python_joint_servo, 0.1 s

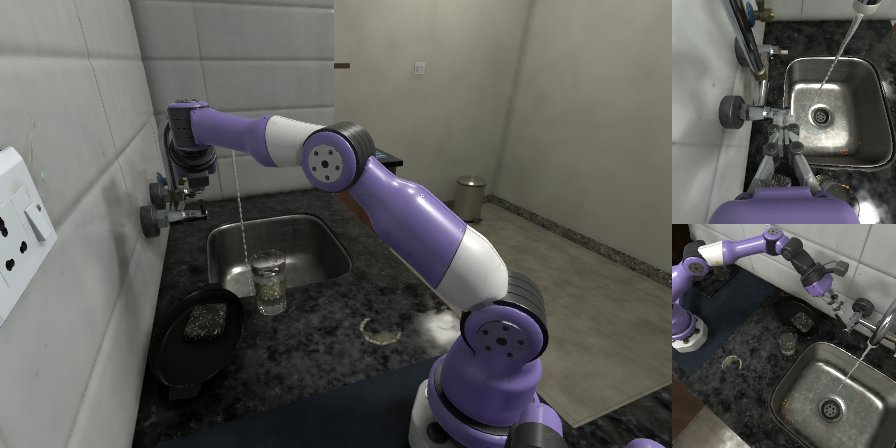R joints 0 46 46 40 40 1, 538 -133 231, 56 -48 -67, -65 -76 0, 0. Camera 39 317 442, 38 -82 -43, -91 -42 0
arm.servo_j([-0.003, 0.798, 0.807, 0.692, 0.707, 0.026])
arm.gripper.move(0.000)

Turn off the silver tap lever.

arm.servo_j([-0.004, 0.786, 0.851, 0.676, 0.680, 0.052])
arm.gripper.move(0.001)
